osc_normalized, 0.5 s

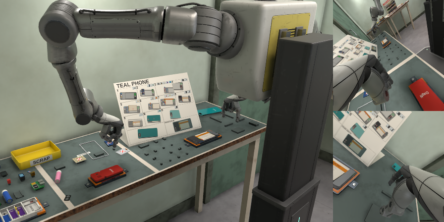R 400 -356 65, -1 0 -100, 100 -4 -1, 46, tips 12 8 134, 16 95 136, 7 47 80, -11 43 71. L 468 300 97, 0 0 -100, 3 100 0, 0, tips 22 -48 87, 19 -51 134, 7 -47 80, -11 -44 71. Base. Camera -518 901 697, 69 -62 -37, -66 -75 2

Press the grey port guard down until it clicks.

[-0.015, 0.562, -0.048, -0.004, -0.018, -0.001, 0.51, 0.008, 0.060, 0.000, 0.000, -0.071, -0.005, 0.000, 0.000, 0.000, 0.000, 0.000, 0.000, 0.001, 0.001, -0.001, 0.000, 0.000, 0.000, 1.00, 0.000, 0.000, 0.000, 0.000, 0.000, 0.000, 0.000, 0.000, 0.000, 0.000, 0.000, 0.000, 0.000, 0.000, 0.000]
